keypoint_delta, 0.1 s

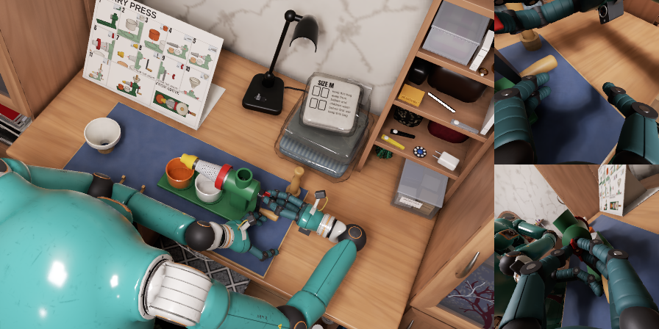R 169 1306 734, -89 0 45, 36 60 71, 10, tips 0 -14 146, 12 9 147, -12 16 148. L 170 1396 668, 76 57 30, 37 0 -93, 80, tips 0 49 145, 12 -48 147, -12 -48 147. Base. Camera 1442, 7 84 54, 100 -8 0

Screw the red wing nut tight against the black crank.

R500500501506499513493501487t500508496i500495497m500491496 L500500500502500496498500504t500501500i500500500m500500500 B500500500
